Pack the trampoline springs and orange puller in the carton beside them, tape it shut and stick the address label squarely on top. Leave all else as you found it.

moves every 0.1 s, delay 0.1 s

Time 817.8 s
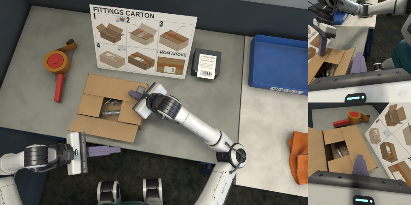C574 R476720324447574542562500578000e568704260 L467706266578561511514500401000e358714248

L500505501
L499511503500501500500
L499517505
L500519508500501500500
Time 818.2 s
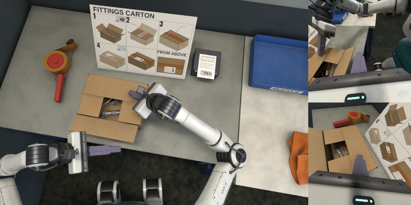C574 R476720324447574542562500578000e568704260 L467710267578561510513500401000e358715247

L502509514
L503496520
L504486524
L505482526
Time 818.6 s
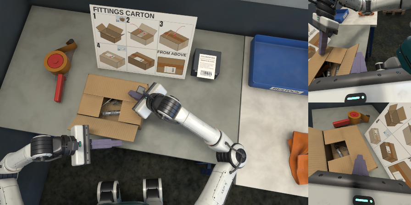C574 R476720324447574542562500578000e568704260 L468712274579561509512500401000e359717246

L505484529
L505488530
L506494532
L506499533
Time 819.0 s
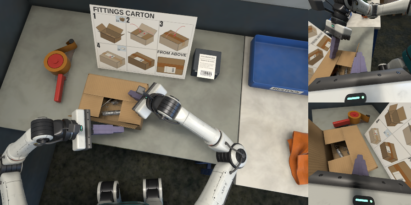C574 R476720324447574542562500578000e568704260 L471705286579561509511500401000e365712253

L506505532
L505510531
L505515529
L505519527
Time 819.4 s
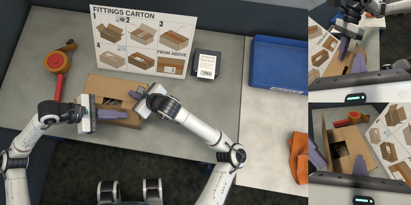C574 R476720324447574542562500578000e568704260 L473707299579561509511500401000e371711257

L504520522
L503521518
L502521514
L501520510
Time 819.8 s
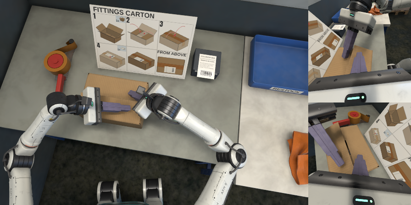C574 R476720324447574542562500578000e568704260 L475716307579561509511500401000e375713258

L500514507
L500508504
L500505500500500501500
hold
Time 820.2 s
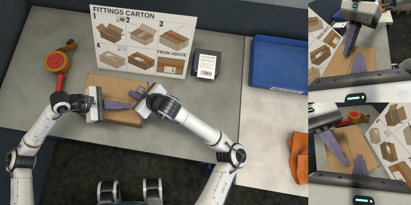C574 R476720324447574542562500578000e568704260 L475720310579561510512500401000e375715257

L500503499
hold
R501501501 L500502499
R503494501 L497495500
R507485500 L493485500
R512473500 L489474501
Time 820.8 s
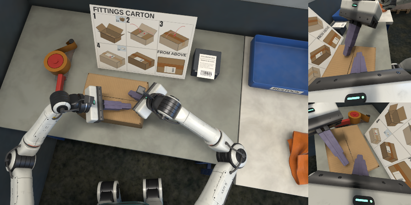C574 R476719324447574542562500578000e568704260 L475719310579561510512500401000e375715258

R515466499 L487467501e499484506
R514462498 L485465502500498500500
R512460498 L485469503500495500510
R507460499 L480479503499489501507
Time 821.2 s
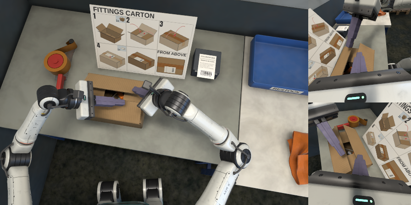C574 R483703323447574542562500578000e569695261 L468704311578561511514500401000e373706260

R500462500 L473489503499484501517
R498475500 L463494504499482501500
R499488501 L456497504499481501520
L453499505499481501500
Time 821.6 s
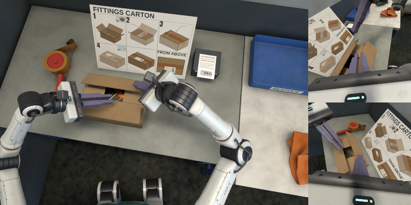C574 R483690323447574542562500578000e567689263 L457699312573563526534499406010e365705256

R499499500 L451501506499481501514
L451503507499481502500
L453505508499481502513
L455507510499482501500
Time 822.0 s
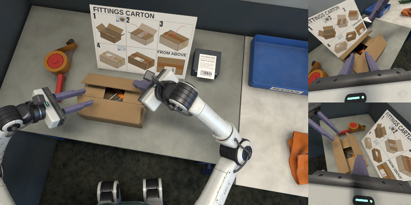C574 R483689323447574542562500578000e567688264 L436700315561564546560499420043e351704246

L458511512498482501508
L462515513498481501500
L465519514498481501500
L468522515499481501500
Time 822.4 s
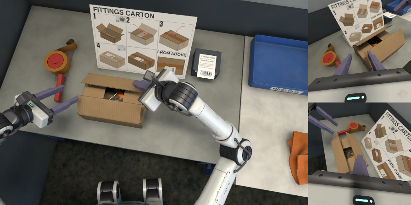C574 R483689323447574542562500578000e567688264 L417704320545566560580499440064e344704237

L470526517499481501500
L472528518498481502500
L474530519498481502500
L476532519498481501500
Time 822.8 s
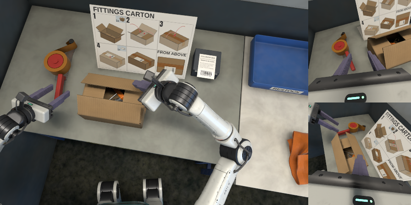C574 R483689323447574542562500578000e567688264 L404715328526568568594499466064e342706234

L478530518499481501500
L483523515499485501500
L488516511499489501500
L494508506
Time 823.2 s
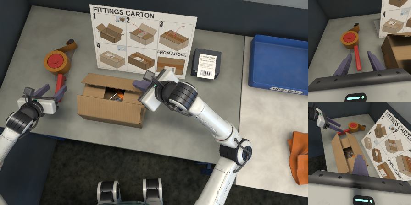C574 R483689323447574542562500578000e567688264 L394728336506570571600500492064e346711236

hold
hold
L500500499500500500500
L500501500
L499506504
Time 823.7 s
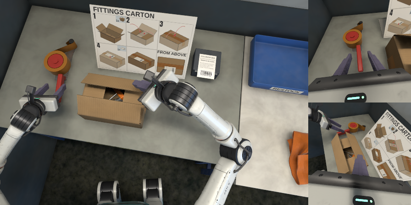C574 R483689323447574542562500578000e567688264 L393730337502571571600500497064e347711237

L498512508
L498519512
L498523515
L498523514
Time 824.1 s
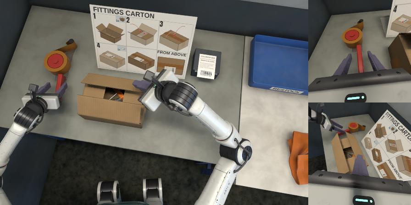C574 R483689323447574542562500578000e567688264 L392736341502571571600500497064e348713237

L499520512500500500464
L500516508
L500512505
L500506503
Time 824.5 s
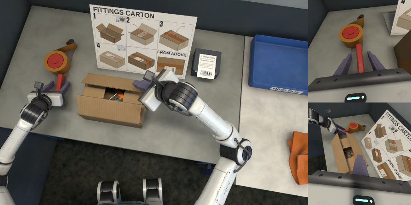C574 R483689323447574542562500578000e567688264 L392745346502571570600500497056e350717238

hold
hold
L500500500500500500472
hold
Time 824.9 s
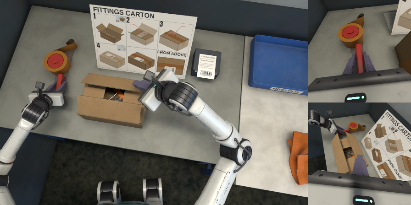C574 R483689323447574542562500578000e567688264 L392745346502571570600500497022e351717238

hold
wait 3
R489499499498502500511 L500494500
R477498498496506501540 L500486500501501500500
R463500498496511503540 L500472500501504502500
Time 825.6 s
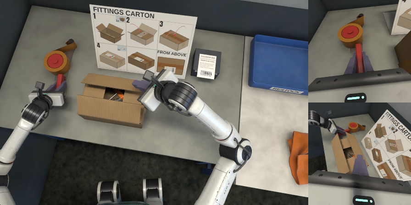C574 R482689323448574541563501578000e565687264 L392745346502571570600500497022e351717238

R455503498496515504540 L502460500503507505500
R451509499501514503540 L504453498504510508500
R452514502507512503540 L506453496504513511500
R459521503511510503540 L509455494504515511500
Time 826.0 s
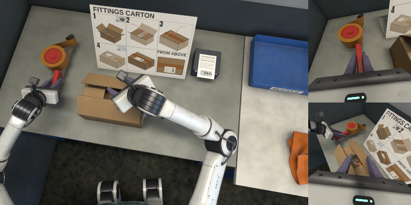C574 R460692323454573550578506563075e549685272 L393728345505571570598509484022e349708242

R468527504514507503540 L513460493504515511500
R482532501510504503524 L515463491504515511500
R494533499505502502500 L519466490504515511500
R501530500503503502500 L521469489505515511500
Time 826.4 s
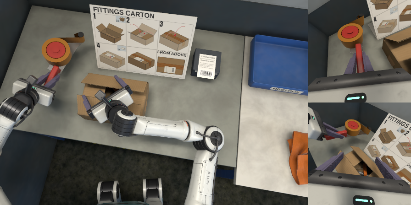C574 R449704324457563565583500555128e546694272 L399711342510570571589526462022e350700245

R501526499504507502500 L524472488505515511500
R501523499505511502500 L527474487505515510500
R501522498506514503500 L528475488505514510500
R502521499505514503500 L530477489505514510500
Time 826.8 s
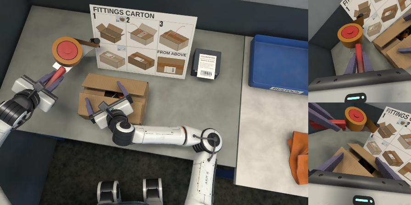C574 R449714324463555575590500544128e544702271 L410699336515568572572542445022e352694249

R501520499504512502500 L532478489505515510500
R501517499502508500500 L532480490505515511500
R501514499 L533480491506514511500
L534481492506514510500
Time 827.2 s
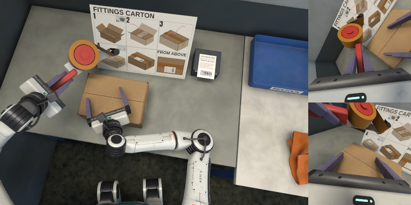C574 R449719323472549583595500531128e540706271 L422692332519567572552555435022e356690253

R502510500 L534481493506514510500
L532482495506514510500
R502509501497500499500 L532483496506514511500
L531485497506513511500
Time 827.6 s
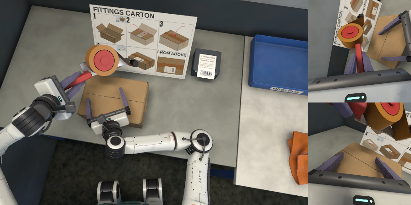C574 R449720323473548584595500531128e540707271 L436684328522566572526567431022e364683258

L530486497506513511500
L529486497506513510500
L528487498506513510500
L527489498506513511500
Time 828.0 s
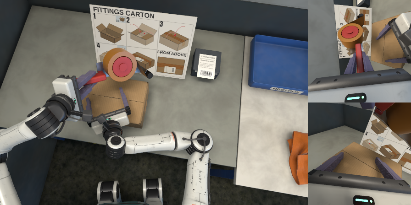C574 R449720323473548584595500531128e540707271 L450678326525565572499574433022e372676262

L525491498506513512500
L524492498506513511500
L523493498505513511500
L522495498505512512500
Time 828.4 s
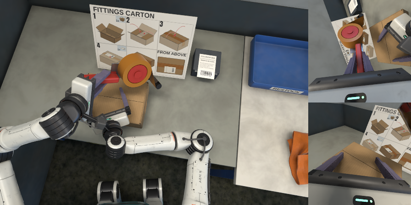C574 R449720323473548584595500531128e540707271 L461674325527564572471576442022e380670264

L522496497506512512500
L521498497506513511500
L520499497505513511500
L520501497505512511500
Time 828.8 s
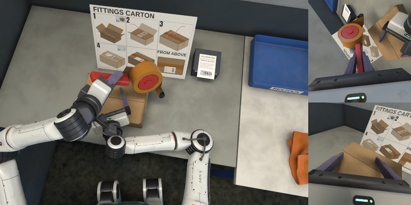C574 R449720323473548583595500531128e540707271 L472673323528565571443571458022e388664265

L521501497505512511500
L520503497504512512500
L519504497504512512500
L519505497505512512500
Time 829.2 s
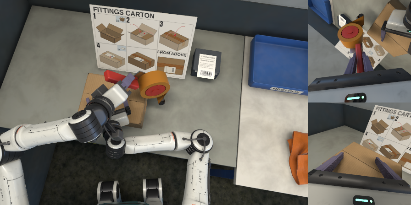C574 R449720323473548583595500531128e540707271 L480674322528566570426561473022e393662266

L519506496505512512500e518498502
L519506496504512512500
L519507496503513512500
L519508497504512513500
